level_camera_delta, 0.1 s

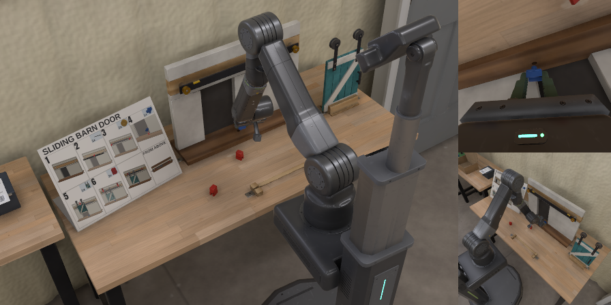R -13 1364 1650, -30 78 56, -93 -12 -34, 27. Base. Camera 1430, -3 67 74, 100 4 0

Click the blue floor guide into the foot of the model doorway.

R492507509514485495473
